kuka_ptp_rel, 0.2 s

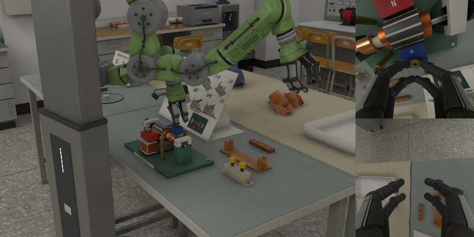R joints 55 -6 83 58 128 138 -96, 374 -614 1122, 25 -35 -90, -94 15 -32, 41, tips 19 -29 147, 18 29 147, -18 29 147, -18 -29 147. L joints -67 -25 67 71 44 -133 -7, 257 -157 916, 13 -8 -99, 52 85 0, 15, tips 19 16 147, 18 -15 147, -18 -6 143, -18 6 143. Torso joints 750. Base. Camera -820 -1282 1488, 65 68 -34, 72 -69 -2

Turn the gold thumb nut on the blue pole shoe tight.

R: GRIP(41.6)
L: PTP_REL {A1 1.40, A2 1.05, A3 -3.09, A4 3.35, A5 4.29, A6 -0.22, A7 -25.92}
L: GRIP(0.3)
